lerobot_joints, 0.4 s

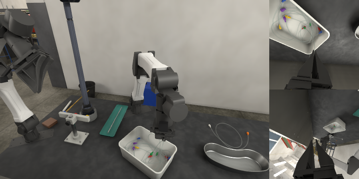R joints 49 -14 66 80 103 -33, 280 -145 375, 65 39 -65, -76 38 -53, 11. L joints 9 23 69 75 88 -27, 446 255 155, 23 -7 -97, 58 81 8, 2. Camera 777 -7 602, -81 33 -49, 38 92 0
{"right_j1.pos": 48.5, "right_j2.pos": -14.0, "right_j3.pos": 65.9, "right_j4.pos": 80.0, "right_j5.pos": 103.1, "right_j6.pos": -32.6, "right_grip.pos": 15, "left_j1.pos": 8.9, "left_j2.pos": 22.8, "left_j3.pos": 68.6, "left_j4.pos": 74.9, "left_j5.pos": 88.3, "left_j6.pos": -27.3, "left_grip.pos": 3}

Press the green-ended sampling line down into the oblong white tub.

{"right_j1.pos": 48.5, "right_j2.pos": -14.0, "right_j3.pos": 65.9, "right_j4.pos": 80.0, "right_j5.pos": 103.1, "right_j6.pos": -32.6, "right_grip.pos": 15, "left_j1.pos": 13.2, "left_j2.pos": 23.8, "left_j3.pos": 76.6, "left_j4.pos": 74.4, "left_j5.pos": 88.3, "left_j6.pos": -52.8, "left_grip.pos": 2}
